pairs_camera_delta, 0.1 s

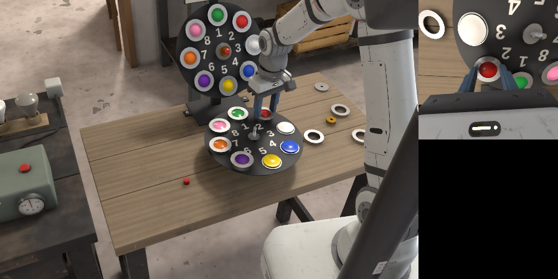R 160 -83 1194, -3 73 69, -85 34 -39, 45. Camera 847, 2 -73 -68

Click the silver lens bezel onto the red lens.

position x=+2 y=-4 z=-1 rotation rx=-0.3 ry=+0.2 rz=-0.2
